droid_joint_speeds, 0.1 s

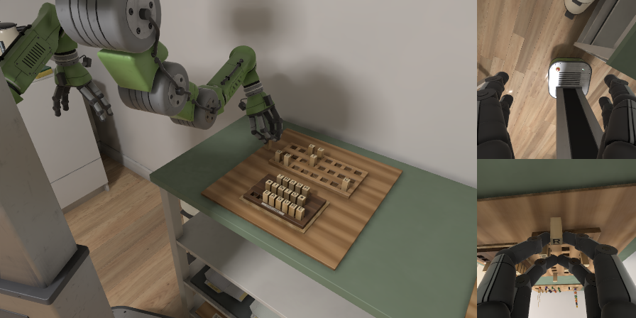R joints 9 26 14 58 101 135 144, 530 -385 72, -24 -42 -87, 87 -49 0, 12, tips 18 -14 146, 18 14 146, -18 7 146, -18 -5 146. L joints -10 -54 91 80 108 162 -152, 359 148 192, 0 0 -100, 0 -100 0, 126, tips 18 74 147, 18 -74 147, -18 -74 147, -18 74 147. Torso joints 800. Base. Camera -405 -518 665, 79 21 -58, 24 -97 -2

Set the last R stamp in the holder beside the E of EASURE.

[0.00, 0.05, -0.13, -0.04, 0.16, -0.20, 0.13, 1.00, 0.000, 0.000, 0.000, 0.000, 0.000, 0.000, 0.000, 0.000, 0.000, 0.000, 0.000, 0.000, 0.00, 0.01, 0.00, -0.01, 0.00, 0.00, 0.00, 0.00, 0.000, 0.000, 0.000, 0.000, 0.000, 0.000, 0.000, 0.000, 0.000, 0.000, 0.000, 0.000, 0.000, 0.000, 0.000, 0.00]
